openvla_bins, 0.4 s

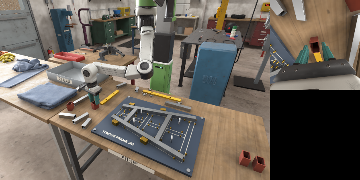R -277 77 1071, 1 86 50, -81 -28 51, 46. Base. Camera 658, -1 -87 -50

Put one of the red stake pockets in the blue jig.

128 135 132 128 128 128 15 128 128 128
